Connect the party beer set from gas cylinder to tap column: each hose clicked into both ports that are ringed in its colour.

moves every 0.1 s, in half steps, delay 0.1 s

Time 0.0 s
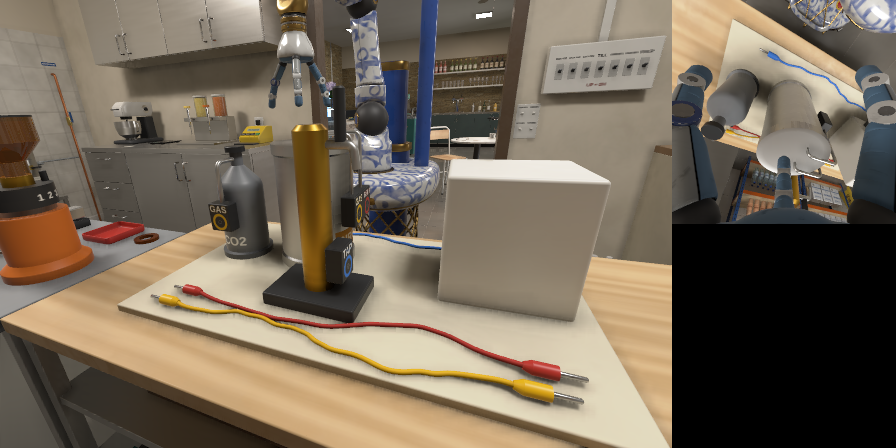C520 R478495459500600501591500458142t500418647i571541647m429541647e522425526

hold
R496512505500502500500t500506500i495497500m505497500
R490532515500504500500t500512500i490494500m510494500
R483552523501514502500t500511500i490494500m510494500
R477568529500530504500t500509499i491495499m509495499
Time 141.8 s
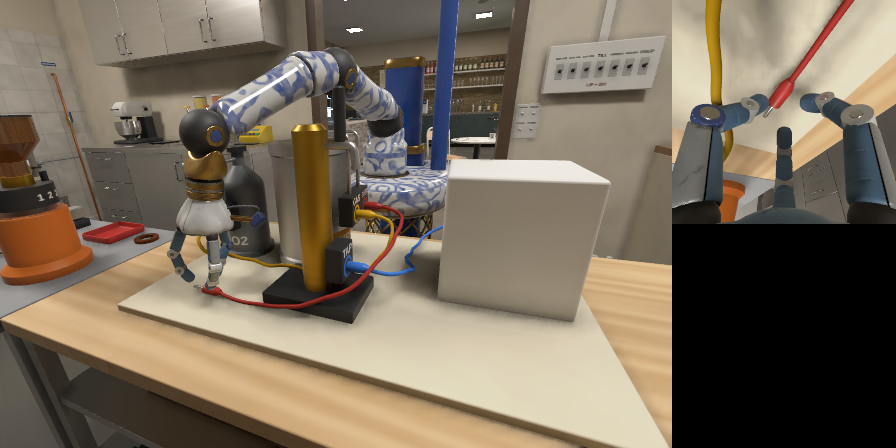C520 R438569377484599498461491408038t500474647i524514647m477514647e500481435

hold
R501500502
R504510500499504498500t500499500
R509520500
R504526500500504500500
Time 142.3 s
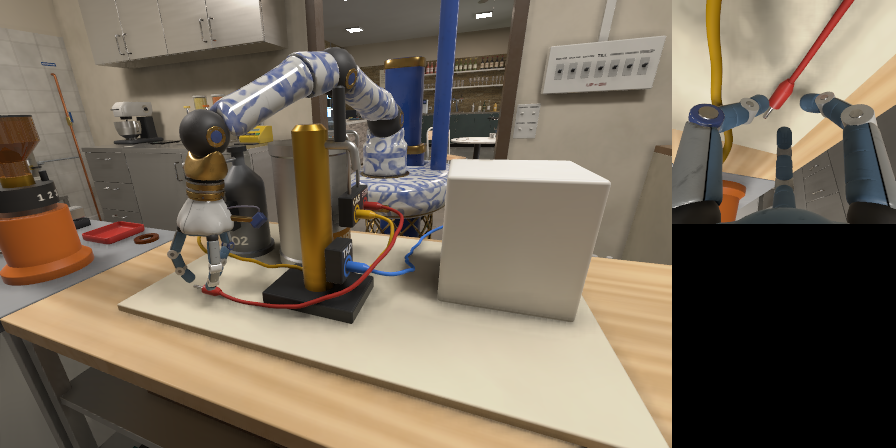C520 R438570377484599498460491409037t500474646i524514647m477514647e500482435

R500528500
R497522499t500499501
R497516499
hold
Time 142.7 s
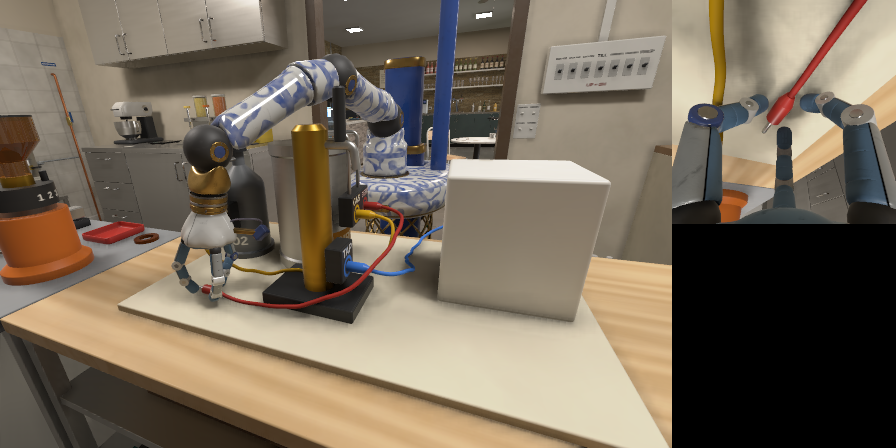C520 R438575377484599498458491410038t500473646i524514647m477514647e499485434

hold
R499506498
hold
Rt500502500i497499500m503498500
Rt500508500i493496500m508495500
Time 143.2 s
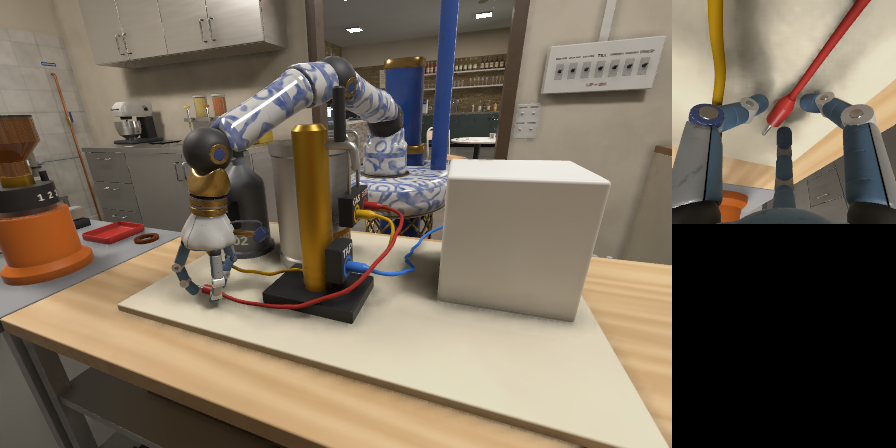C520 R438576377484599498458492410038t500473647i524514647m477514647e499486434

Rt500512500i489494500m511493500
Rt500513500i490494500m509494500
Rt500506499i495497499m503498499
Rt500507497i494496497m506496497
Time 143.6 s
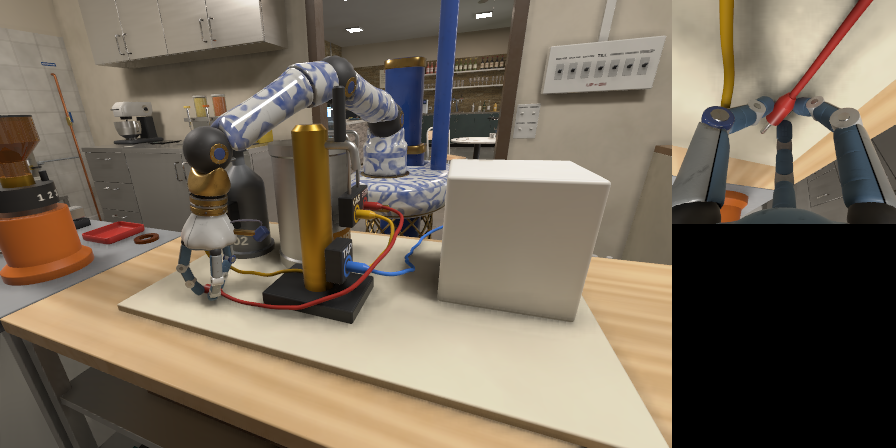C520 R438576377484599499458492410022t500480648i516510648m485509648e499486434

Rt500512495i488492494m512492494
Rt500516493i484490491m516490491
Rm514490492
hold
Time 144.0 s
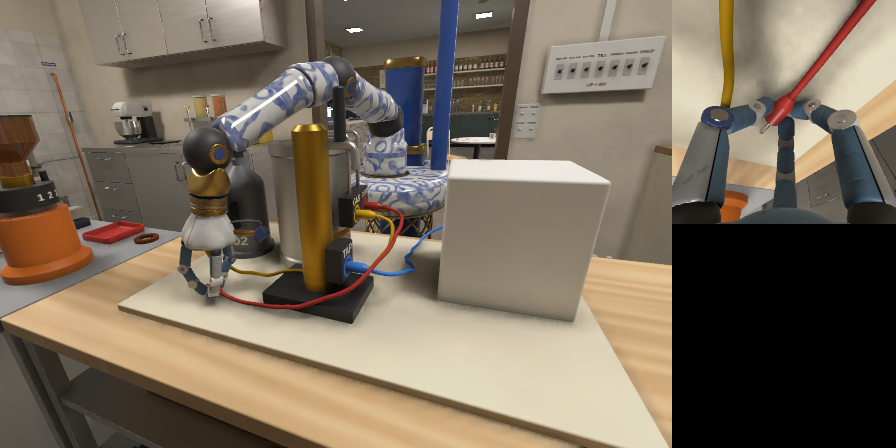C520 R438576377484599499458492410012t500480648i508509645m494508644e499486434

Rm508491494
hold
R498508497
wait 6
R499504498
R499498498
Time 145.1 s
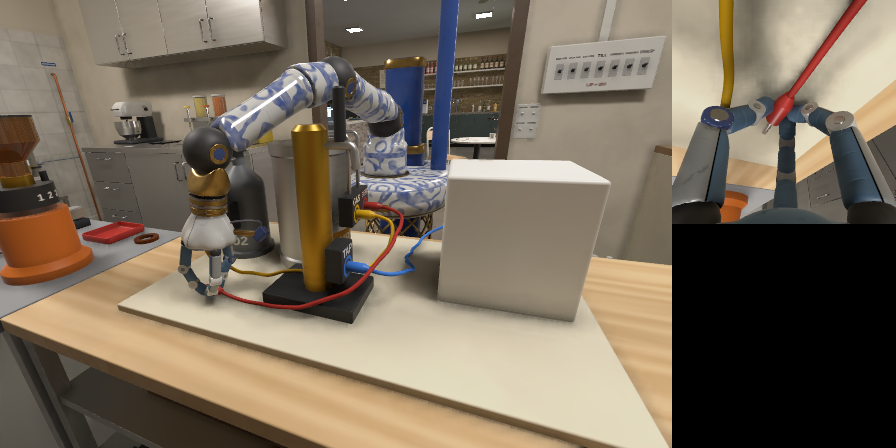C520 R438576377484599499458492410011t500480648i507508644m494508644e499486434

R498490497
R499484498
R500488500
hold
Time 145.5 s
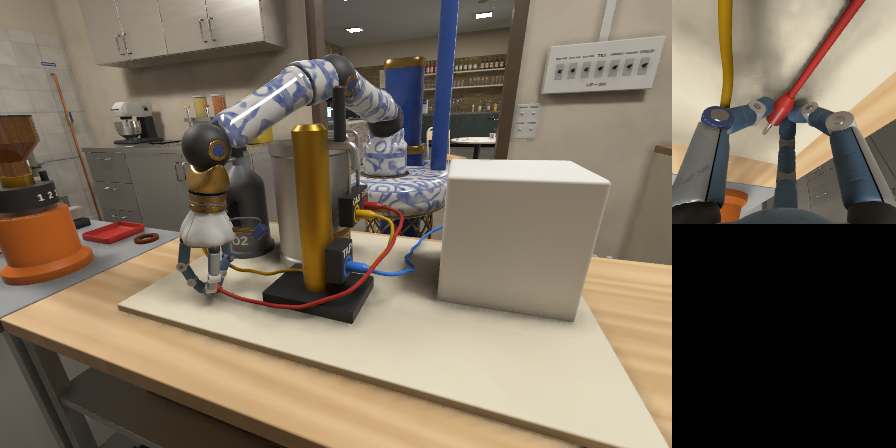C520 R438574377484599498458491410011t500480648i507508644m494508644e499484434

R500498500
hold
hold
hold
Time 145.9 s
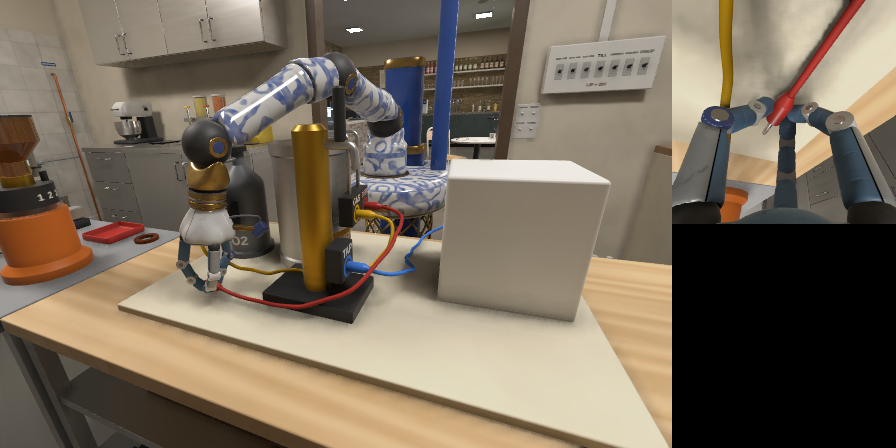C520 R438573377484599498458491410011t500480648i507508644m494508644e500484435

R500498500t500521490i486487489m514487489
R499494498t500525487i481485485m519484484
R498490497t500525487i481484484m520484484
R500486496
R503474489499502498500
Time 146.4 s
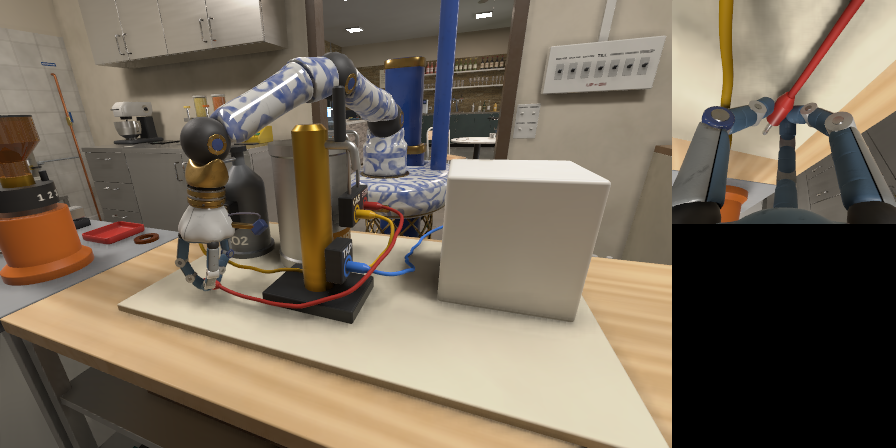C520 R438572376484599498458491410010t500481647i506508644m495508644e500484435

R504460479496504498500
R514446467489508497500
R523436455484514495500
R532432447478520494500
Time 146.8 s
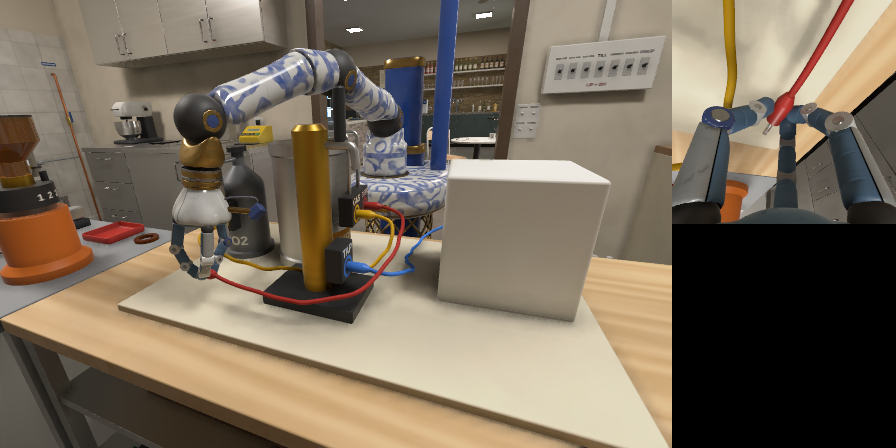C520 R440562370486599493453487413010t500481647i506508644m495508644e500482435

R538436442474522491500
R546436439473520492500
R551436439475518496500
R557432442478510501500
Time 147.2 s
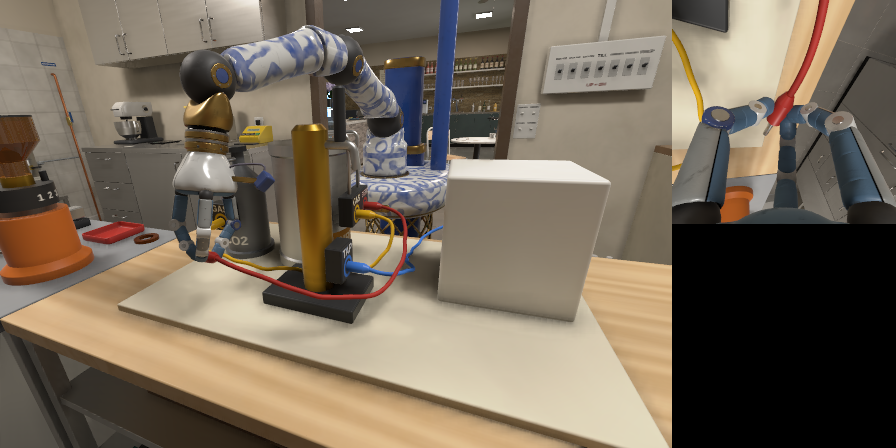C520 R449548357488597477439474425010t500481647i506508644m495508644e503476436

R560426448481500506500
R561424454486492512500
R563426457491486517500
R565430461496478521500e556476498
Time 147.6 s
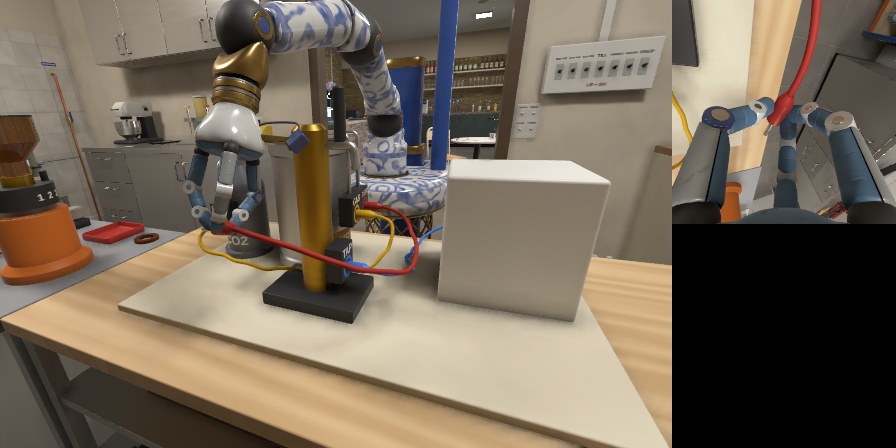C520 R461534346483592466441463428010t500481647i506508644m495508644e513467437

R565434468500470525500
R566442474501462527500
R561450482502458529500
R557458486505456529500
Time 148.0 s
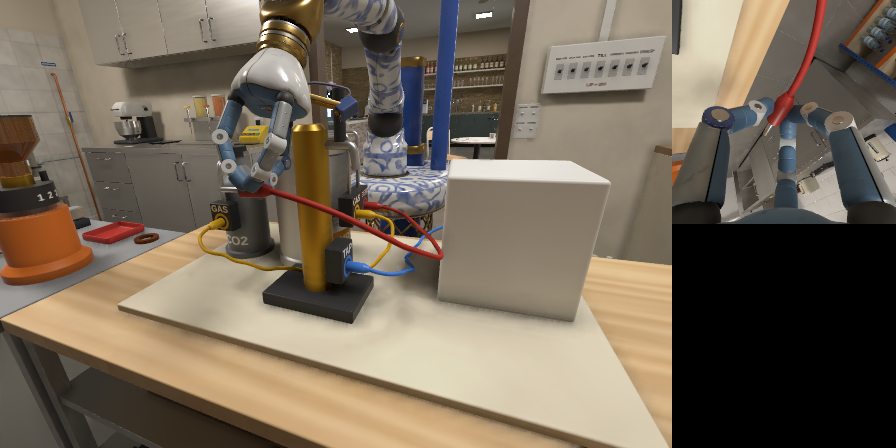C520 R477518338475588459471453417010t500481647i506508644m495508644e525461437

R553466488507454528500
R550472490508452530500
R544476493508452530500
R544478496509454527500
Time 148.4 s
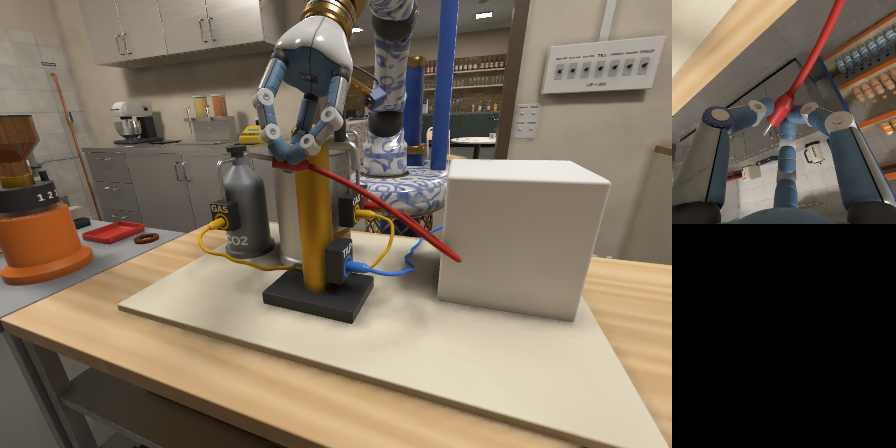C520 R487511336471584454508454411010t500481647i506508644m495508644e532455441

R543480499509454527500
R542480501509452527500
R541480504512452525500
R542480509514452524500
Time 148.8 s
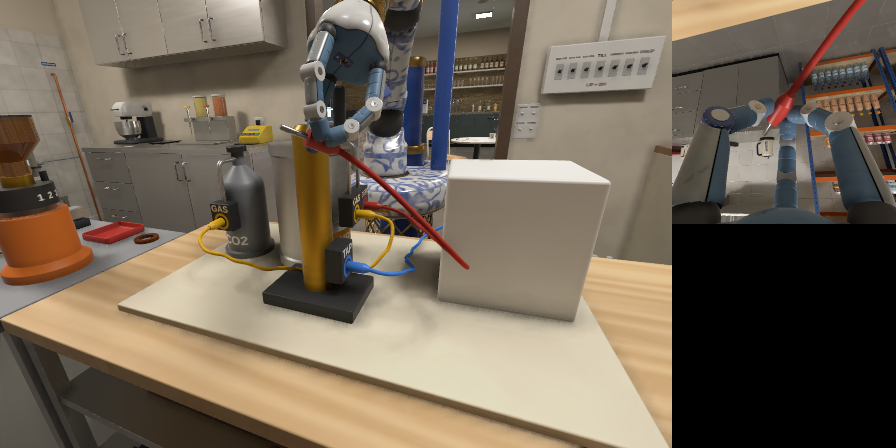C520 R497507335471581449548466419010t500481647i506508644m495508644e536450445

R542480513513450523500
R544480521516450521500
R543480527519450517500
R541480536521452513500
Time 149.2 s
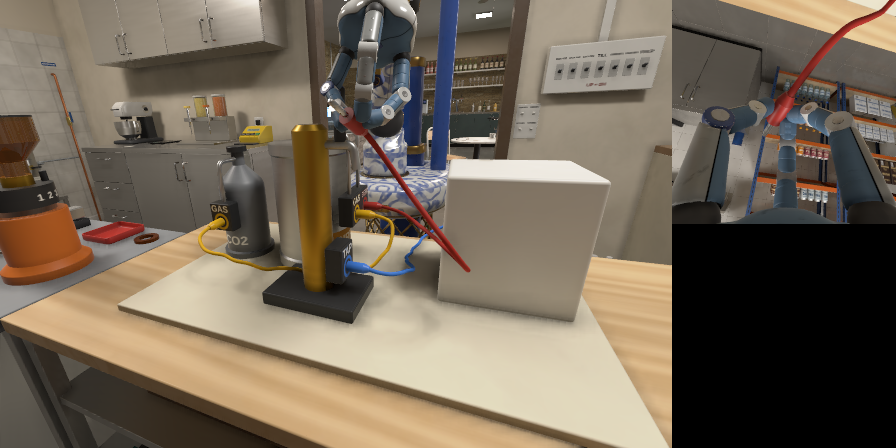C520 R508502338478582448583488445010t500481647i506508644m495508644e536445450

R537480546525454511500
R537482557527454508500
R534486568531456503500
R534488580532462500500
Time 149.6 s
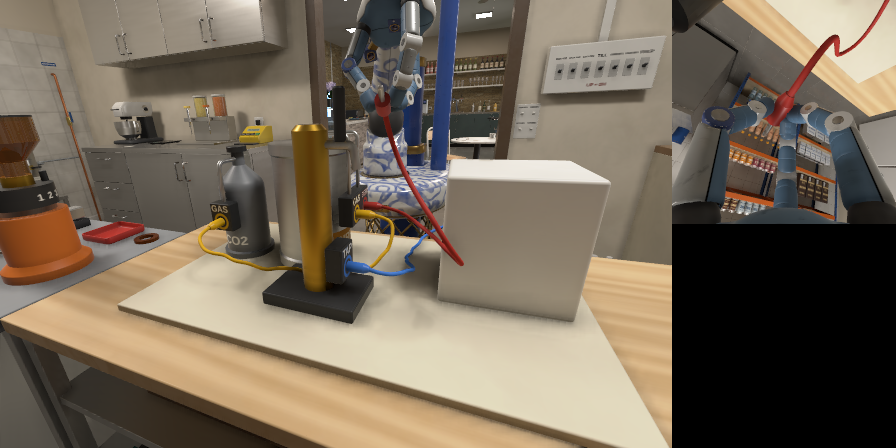C520 R515498348486589456596501473010t500481647i506508644m495508644e534441456

R537492585530468499500
R539496593527478499500
R541500596522484499500
R542504598517492497500
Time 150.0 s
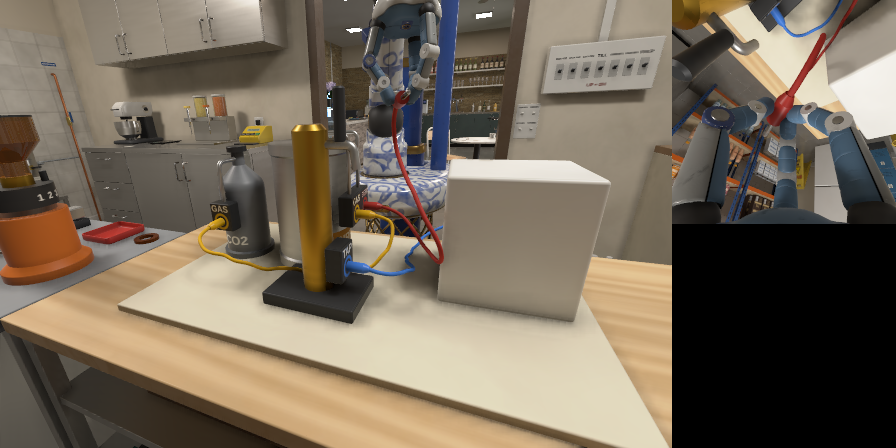C520 R524497367495596473600505498010t500481647i506508644m495508644e534435464

R541508596514498497500
R536510588510504497500
R532510576505506497500
R526508559503508498500
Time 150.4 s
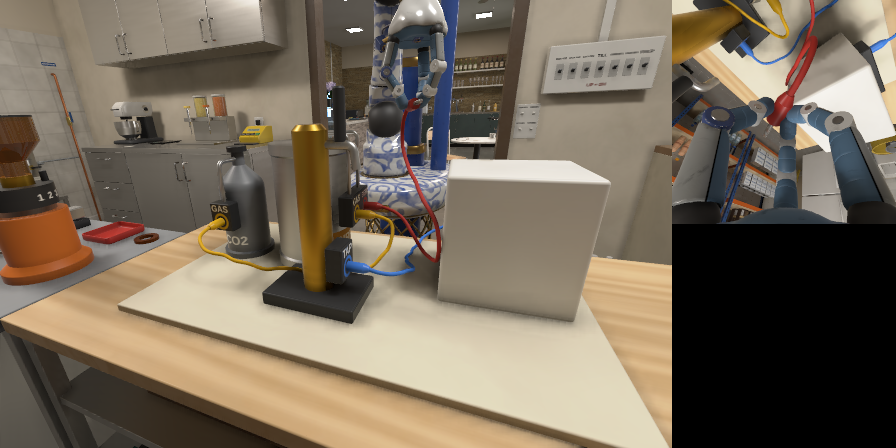C520 R533498388497598481600504502010t500481647i506508644m495508644e537428480

R520508544
R510506522502504499500
R502502508502502499500
hold
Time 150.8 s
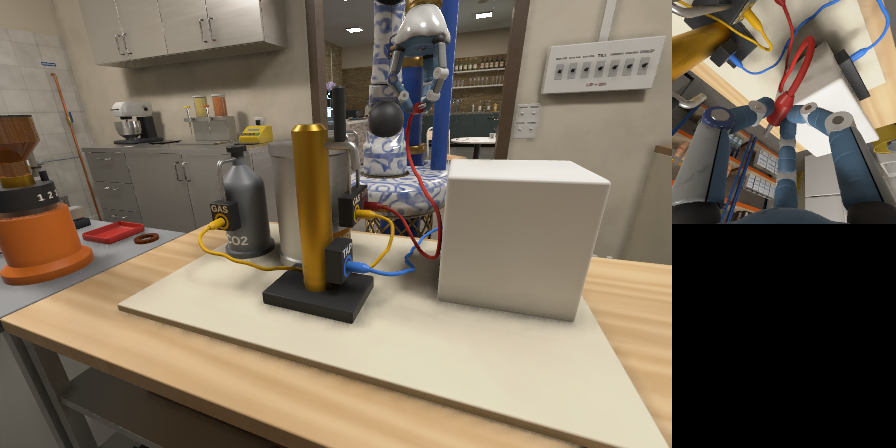C520 R537500397497598482600503498010t500481647i506508644m495508644e538426489

R500498500502500499500
hold
R500500500
hold
R506502510
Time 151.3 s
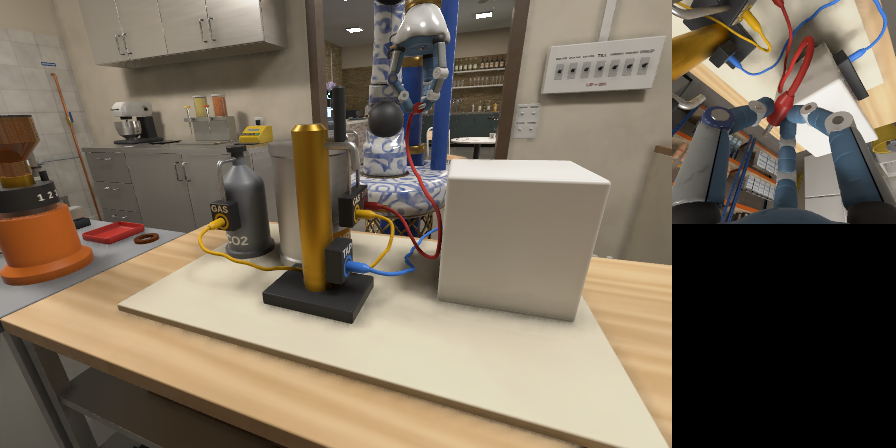C520 R537500398497598483600502497010t500481647i506508644m495508644e538426488

R517508530502504499500
R531516551502508499500
R543522568501510497500
R554530575501514497500
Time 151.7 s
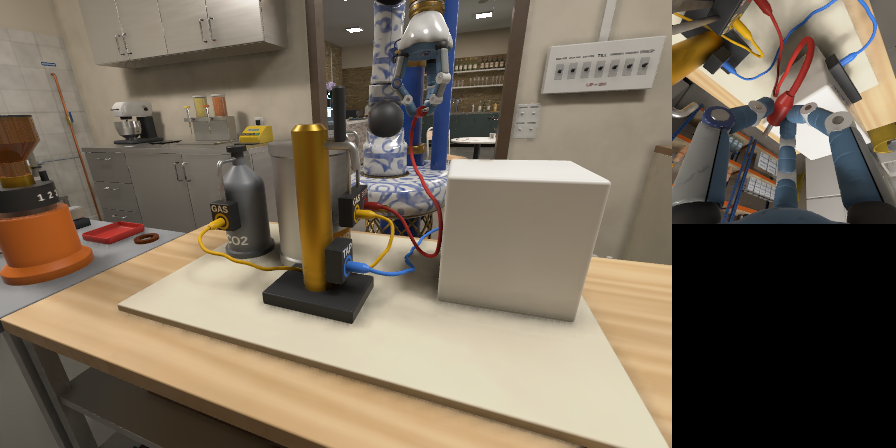C520 R540501402497599483600502495010t500481647i506508644m495508644e538425494

R566540576502516499500
R571548568502514499500
R575554559502514499500
R579562547503516498500
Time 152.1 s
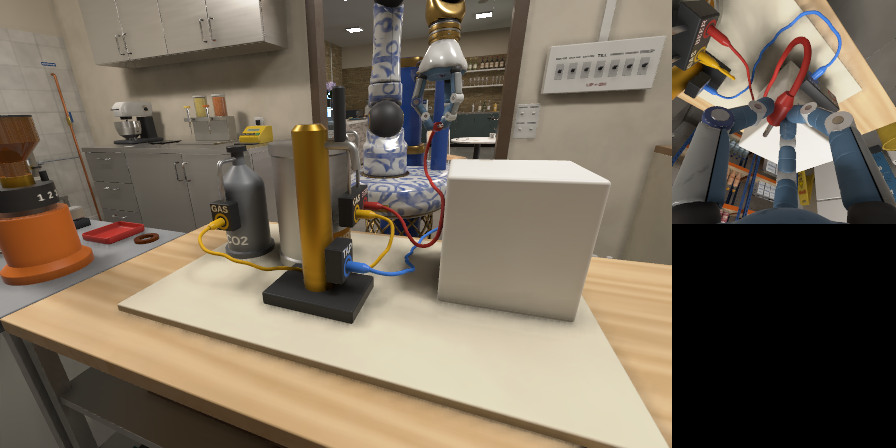C520 R554511420496598483599501484010t500481647i506508644m495508644e539424506

R582568536504516500500
R582570523505516504500
R583574513505514509500
R584576498507514512500
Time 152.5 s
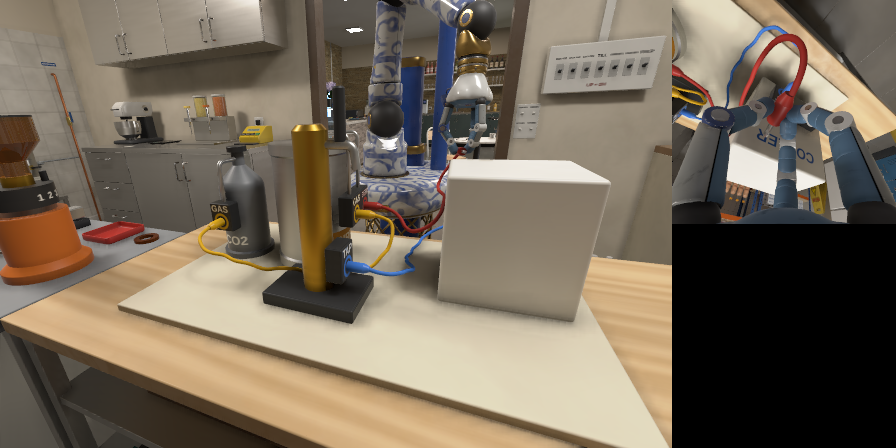C520 R572525428492599485596504472010t500481647i506508644m496508644e542425499

R578576484510514517500e562536378
R573578470510512522500
R567578460509510525500
R556576457509508525500
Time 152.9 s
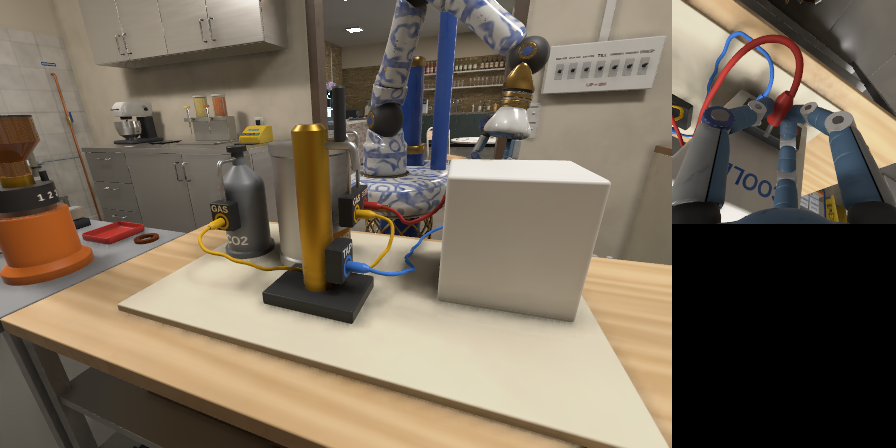C520 R589542425477597493591519464009t500481647i507507644m496508644e555433473

R542570460508506518500
R522560467505504513500
R508550473502502508500i480486484m517483484
R501532481501502502500
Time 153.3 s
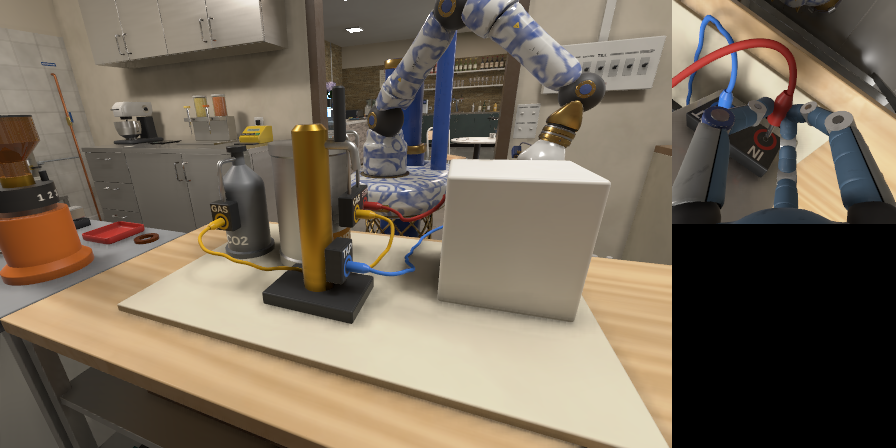C520 R598557417462593500585535462010t500481647i507507644m496508644e570449455

R498512492500502500500
hold
hold
hold
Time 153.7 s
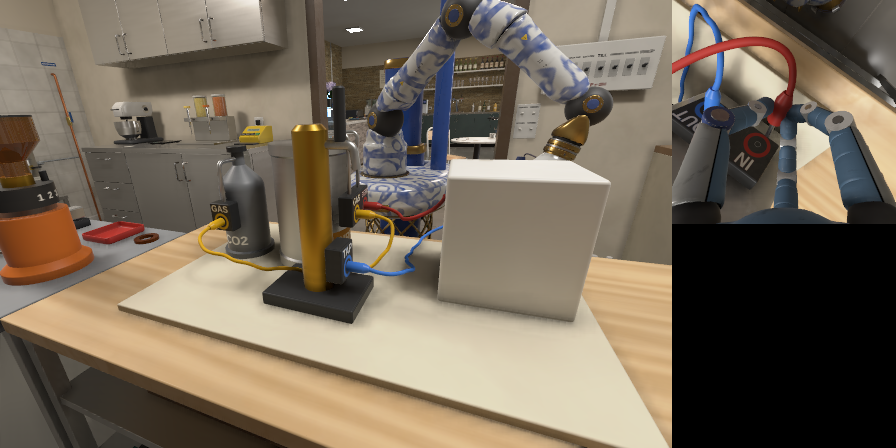C520 R598562415461592501585537461009t500481647i507507644m496508644e573453452

hold
R498500497500502504500t500527485i479485483m518482483
R498500492500504509500i478484482
R500502491503504514500
R498502492504506519500
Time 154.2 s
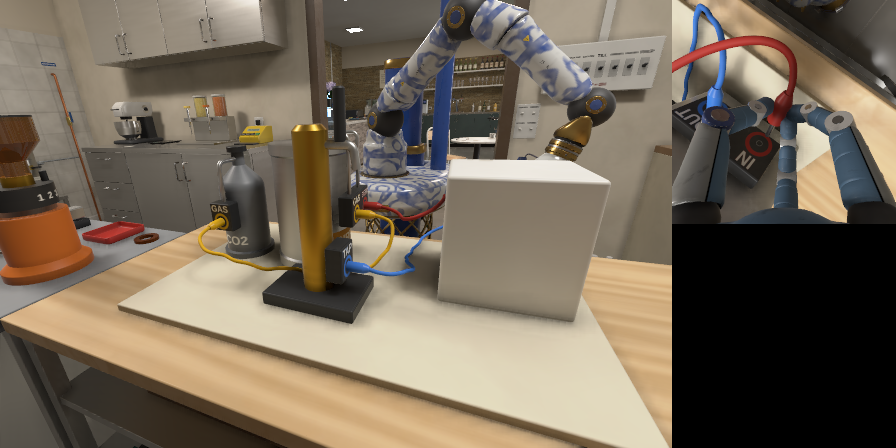C520 R598562414458591502583540461009t500481647i507507644m496508644e574455451

R498502492502506520500
R498502492502504515500
R497500495502504512500
R497500495501504511500
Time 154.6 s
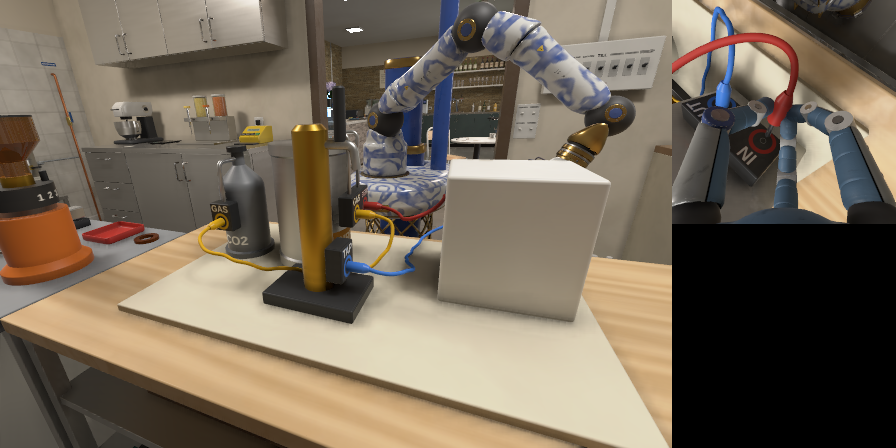C520 R597562412446584506576551459009t500481647i507507644m496508644e579461449

hold
hold
hold
R497500495502500499500
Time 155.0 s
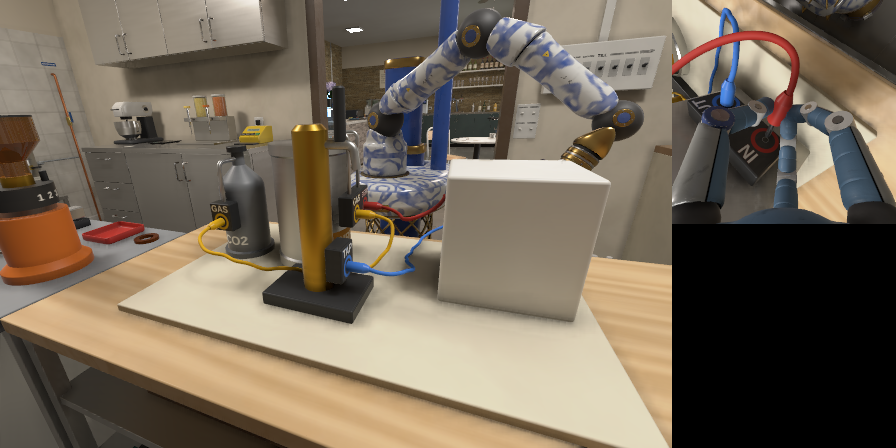C520 R597562411442581507572555458009t500481647i507507644m496508644e581464448

R496500489504498500500m518481482
R495500487
R495500487
R494498485
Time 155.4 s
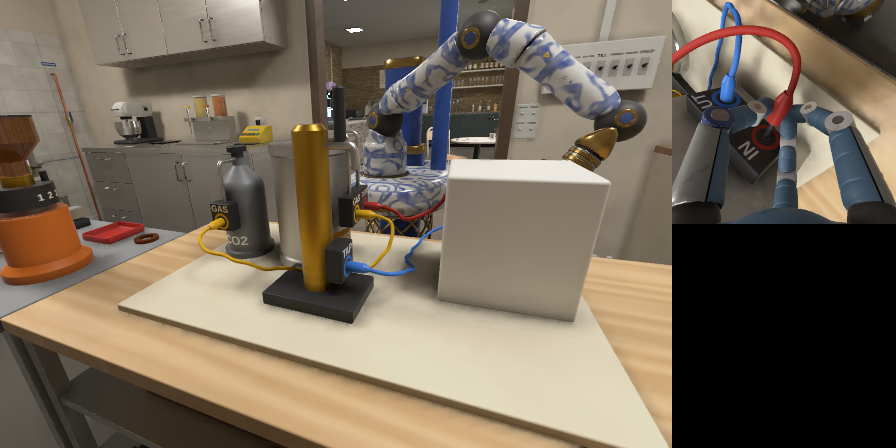C520 R596562409442581509573556460009t500481647i507507644m496508644e580465447

R492498482
R491500480497498499500
R492498477494496501500
R493498479m519483482
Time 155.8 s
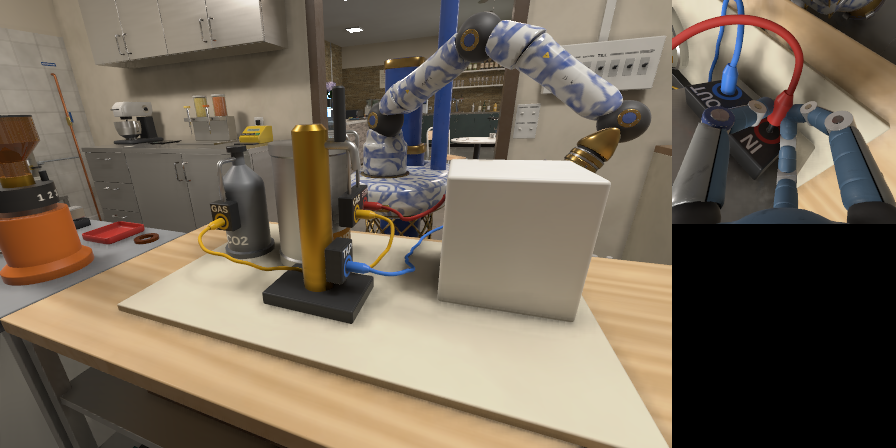C520 R595562406443581508573555460009t500481647i507507644m497508644e580466446

Rm518483483
R494500494
R496500498
hold
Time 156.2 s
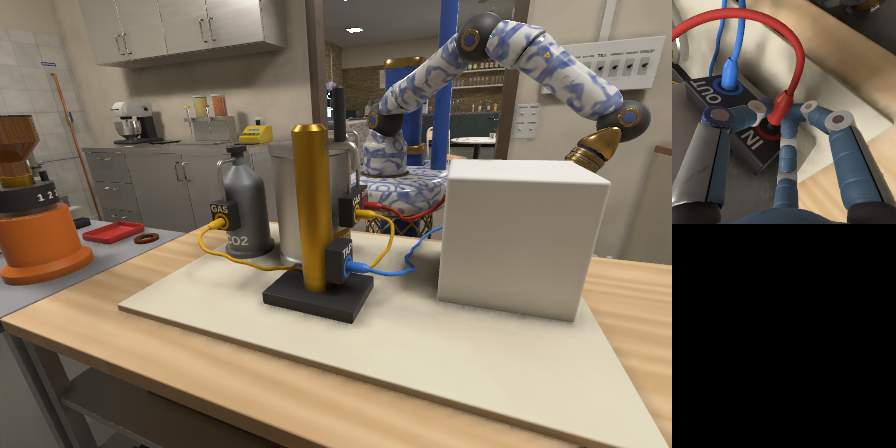C520 R595562405442581505573555461009t500481647i508507644m498508643e580466446

hold
R499500498500500500500m517482483
hold
hold
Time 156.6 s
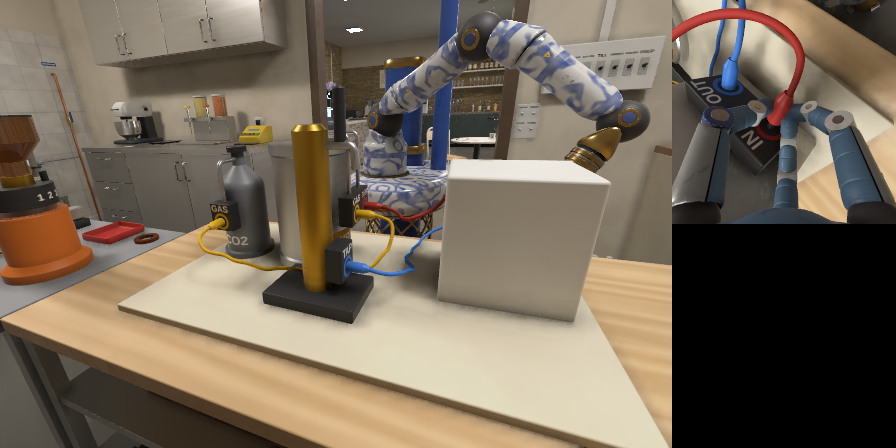C520 R595562405441581505573556461009t500481647i507507644m498508643e580466446

hold
R500500500500500500500
hold
Ri478484482
Ri479484482m517482483
Rt500520490i485488488m512488488
R498500497500502500500t500506498i497496497m502496497
R495500496499504498500t500499500i503500500m497500500
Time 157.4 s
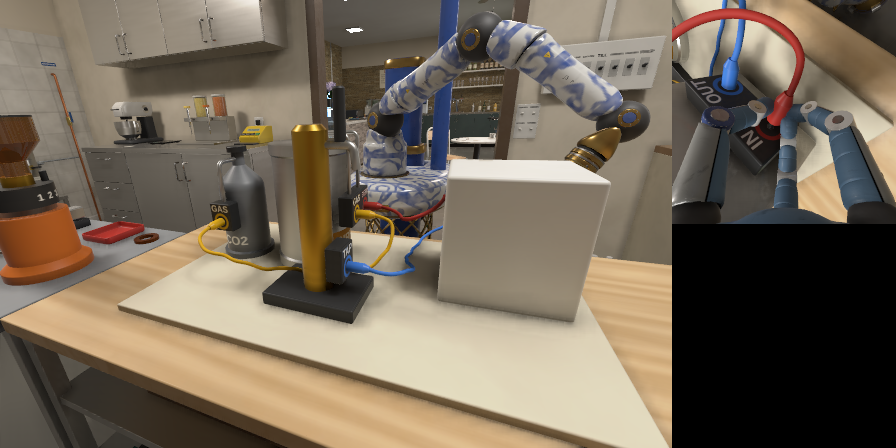C520 R595562405441581505573556461009t500481647i507507644m497508644e581466446

Rt500499500i504500500m495501500
Rt500499499i504501500
Rt500498499m493501501
Rt500495499i507503500m485504503
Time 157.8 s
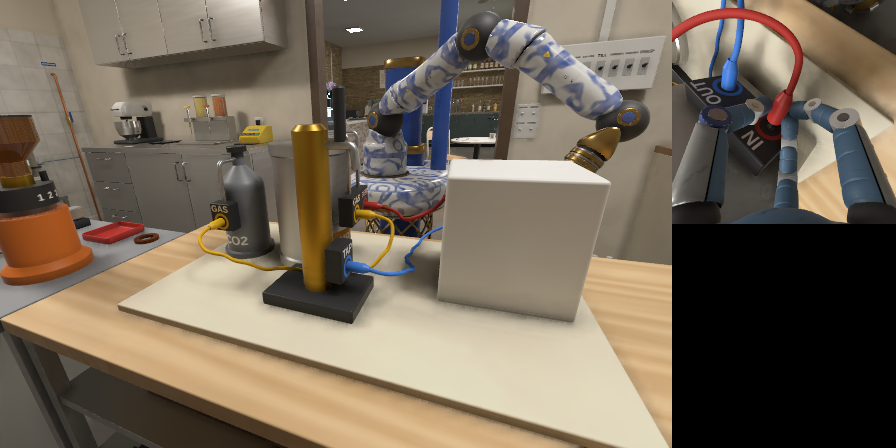C520 R595562405442581506573555460014t500478648i512508645m498509641e580466446

Rt500495499i508503501m479506505
Rt500498500i507503502m476508507
Rt500502500m475507507
R494500497498498501500t500503500m478504506
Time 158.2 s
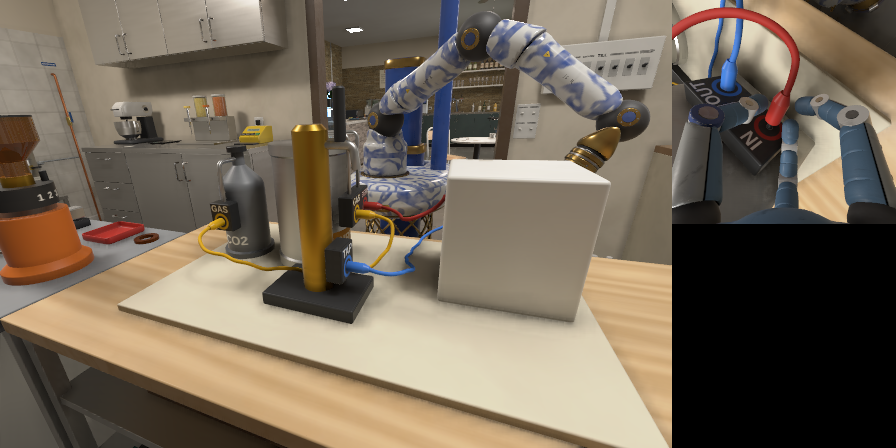C520 R595562406442581505573555460026t500473647i519511645m493512642e580466446

R495500503495490503500m478502505
R497502511490484506500m479500505
R498502513487480505500m481498504
R499500514487480505500m484496503
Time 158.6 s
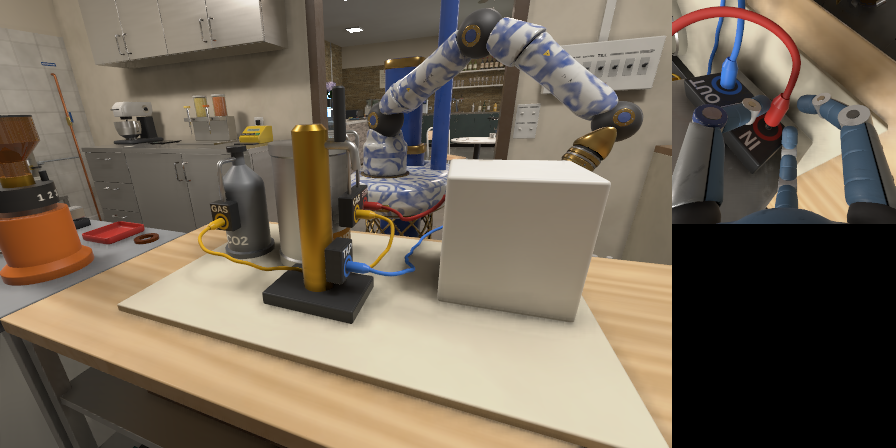C520 R595562407441580498575555464035t500476647i521512646m480519647e582464449

R502500515487478505500i499500500m488493502
R502500515487480505500m492492500
R501500511m498493500
R500500504498496501500m509498498
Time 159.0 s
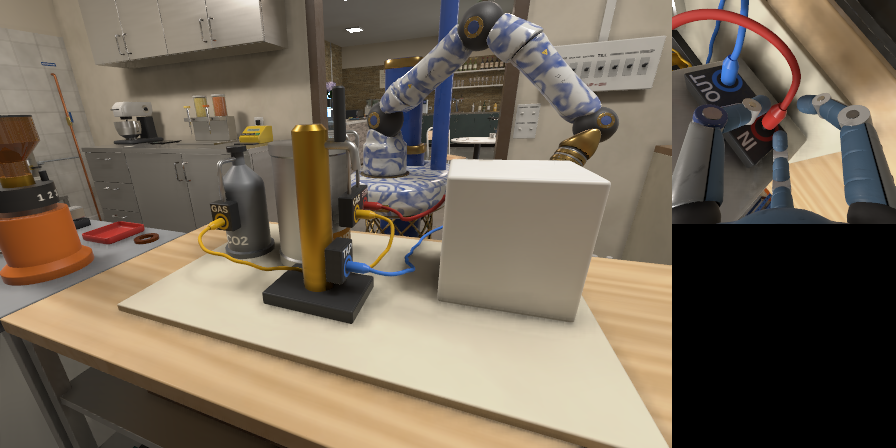C520 R596562409440577480579554471040t500476647i521512646m466512649e584459455

Rm513501498
Rm512502498
Rt500504500i497498500m508500499
R502500499498502501500t500505500i496498500m509497499
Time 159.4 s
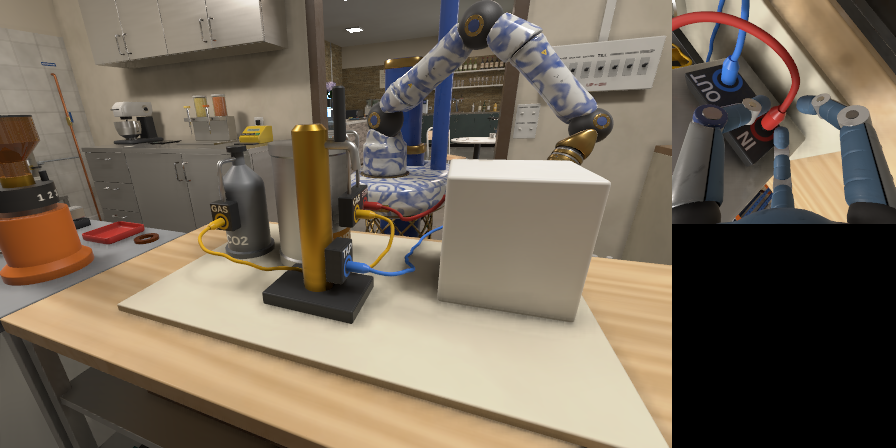C520 R596562410440577478579554472033t500476647i520512646m476511647e584458456

Rt500505500i496497500m506498500
Rt500500499i496497500m505498500
Ri496497500m505497500
Rt500503499i499499499m502498499
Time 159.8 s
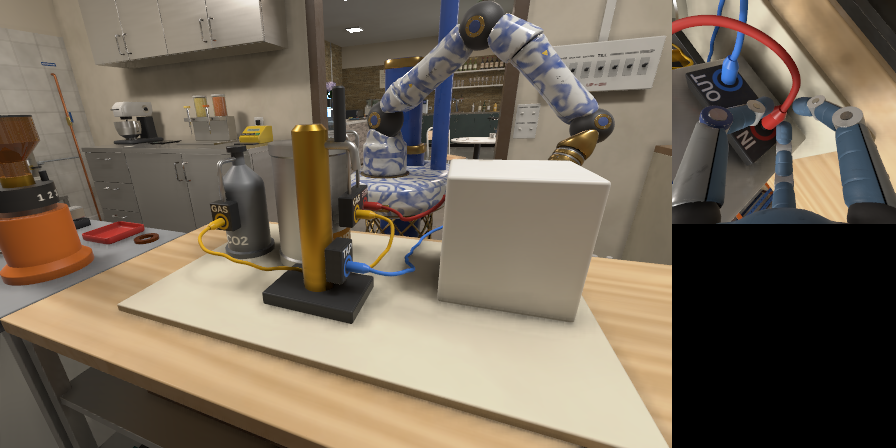C520 R596562410439576478579554471023t500480647i517509647m484510647e585459456

Rt500518493i483491489m518489488
Rt500524488i476487482m525485481
R499498498t500523488i479488484m523485482
R496498493t500526485i479486483m522482481
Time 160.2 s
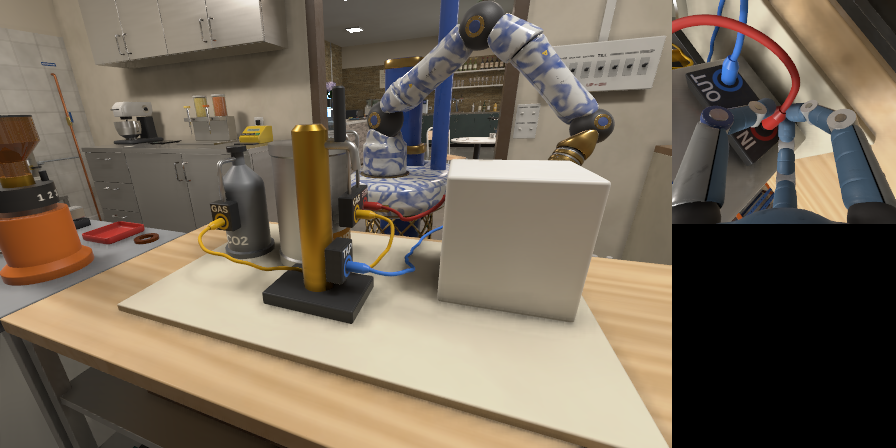C520 R596562410439576478579554471009t500482646i507506642m494509643e585459456

R494500490t500529482i475484478m525480476
Rt500533478i472482473m527478471
Rt500536474i468480467m529476465
Rt500538471i466479462m531475460
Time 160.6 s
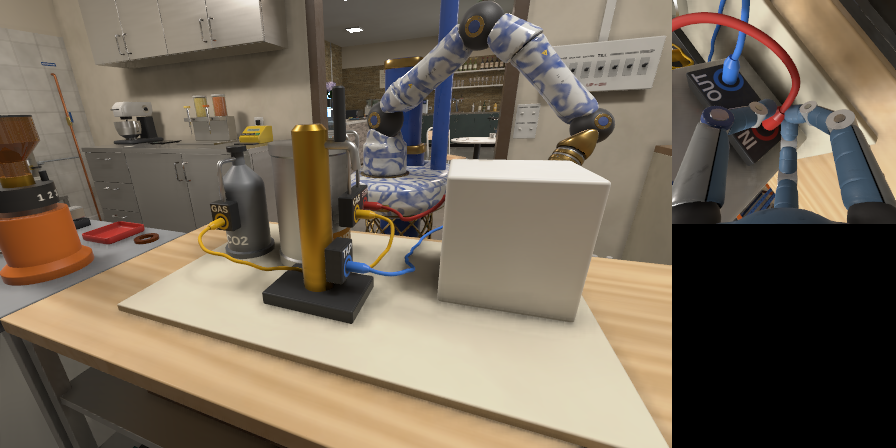C520 R596562410439576479579555471007t500483645i507505642m497509642e584459456

Rt500539470i465478461m532474459
R495502487
R489502472t500538471m531475460
R485504460i465479461
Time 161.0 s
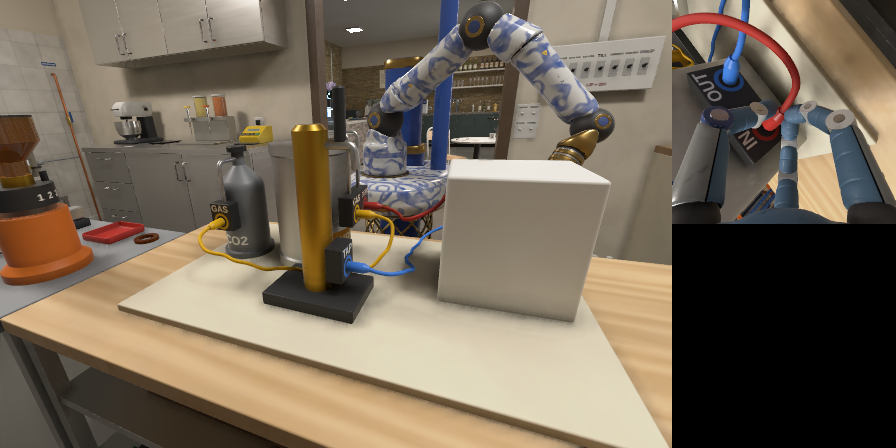C520 R596562410439576479579555471006t500484645i507505641m498509641e584459455

R486504462m530475461
R494502481i465479462
R495504487
R497504495t500538471
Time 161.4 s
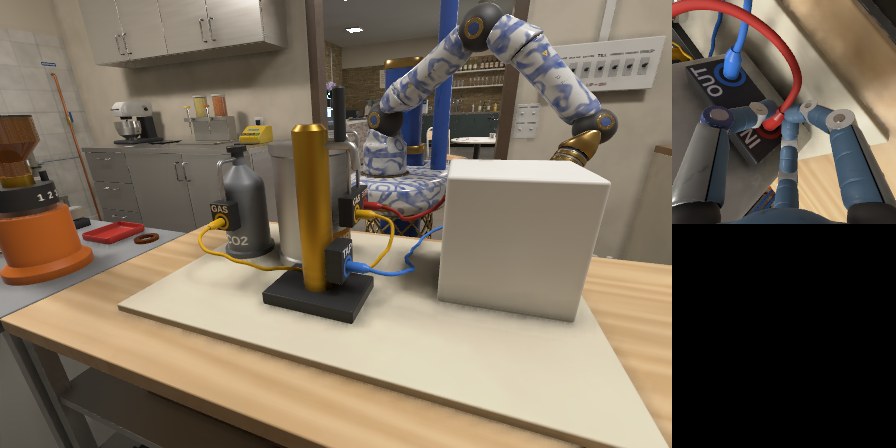C520 R594562407439576479578555470007t500483645i507505641m499508641e584460454

R500504500m530475462
R500504504
R500502504
Rt500537472
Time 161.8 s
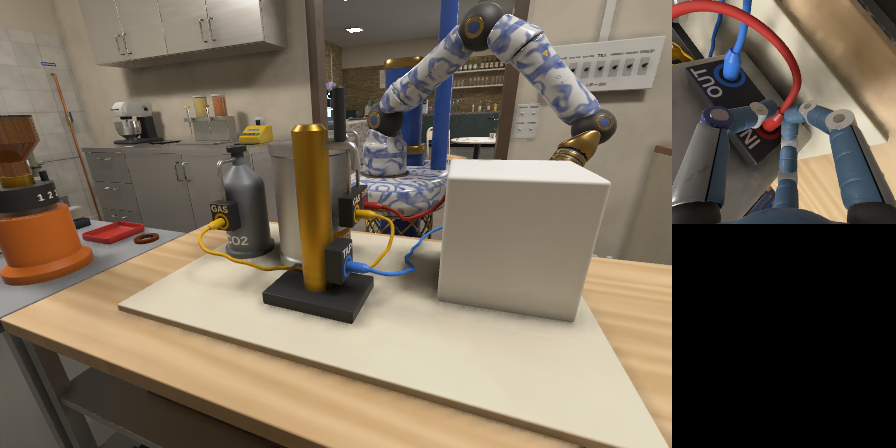C520 R594562407439576479578555470006t500484645i507505641m498508641e584460455

Ri466479463
R501502502m530476462
Rt500536474i468480466m530478464
R502502503t500524484i479487481m519485480
R503502505t500500497i504501499m494500499
R504502511t500483501i522512505m476511504
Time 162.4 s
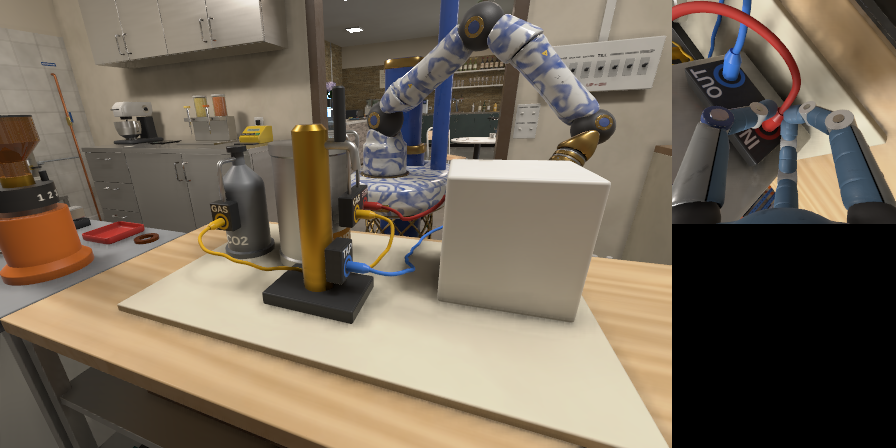C520 R595562407439576478578555471006t500484645i506505641m497508642e584459455

R508498514t500480502i527514506m475511505
R514486513t500483503i524512506m479507505
R520474514t500494501i509505502m490502502
R529464518i501501500
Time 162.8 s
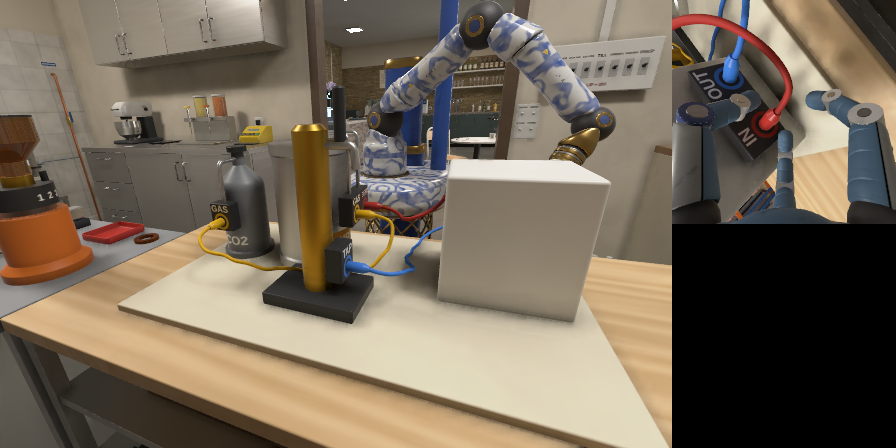C520 R597561410439576478579554471054t500464647i531518647m472517647e585459456

R534454520502502496500t500501500
R536442519506504485500
R533436518508506473500t500501500
R534428515511510462500
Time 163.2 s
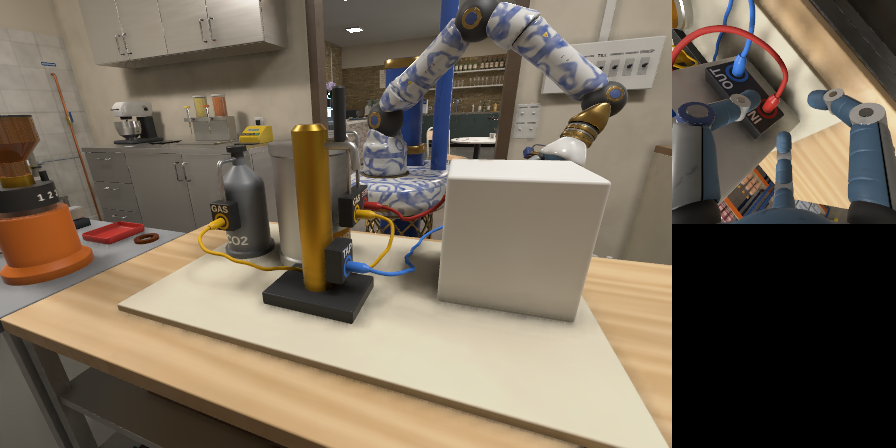C520 R605550415445581481582549471054t500465647i530518647m470517647e583454460

R532426512514512455500
R528428509514510460500
R524434510512508468500
R521448509507506480500
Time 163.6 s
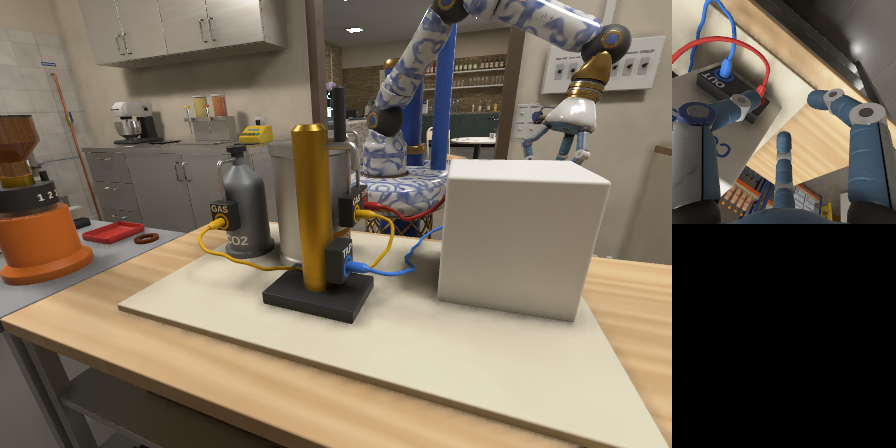C520 R611536417468594491590528468054t500465647i530518647m470517647e570443464

R517462506
R508480502
R503494501502500499500
hold
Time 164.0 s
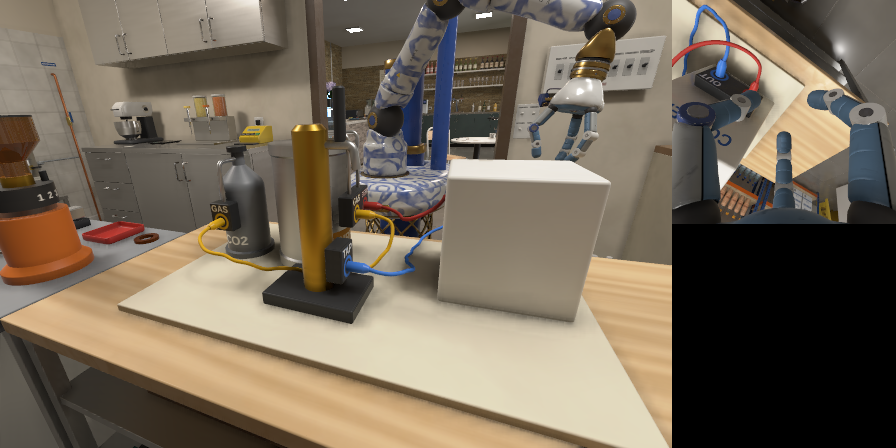C520 R615528419476597495592521466054t500465647i530518647m470517647e567440466

hold
hold
hold
hold
